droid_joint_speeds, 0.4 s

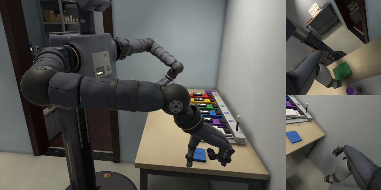R joints 90 47 -96 74 98 -48 -11, 670 -261 983, 0 -1 -100, 82 57 0, 79, tips 15 0 125, 24 93 126, 6 94 126, -10 40 66, -21 39 60. L joints 62 89 -86 117 108 -92 -131, 253 398 887, 0 0 -100, 91 42 0, 76, tips 15 -1 124, 24 -92 125, 6 -92 125, -10 -41 66, -22 -39 60. Torso joints 706. Base. Camera 730 -745 1346, -44 83 -34, 89 46 -1

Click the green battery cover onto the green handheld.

[0.00, 0.01, 0.00, 0.01, 0.00, 0.00, 0.00, 0.17, 0.000, 0.000, 0.000, 0.000, 0.000, 0.000, 0.000, 0.000, 0.000, 0.000, 0.000, 0.000, 0.000, 0.000, 0.000, -0.06, -0.03, -0.04, -0.04, -0.05, 0.09, -0.03, 0.20, 0.000, 0.000, 0.000, 0.000, 0.000, 0.000, 0.000, 0.000, 0.000, 0.000, 0.000, 0.000, 0.000, 0.000, 0.000, 0.000, 0.000, 0.000, 0.000]
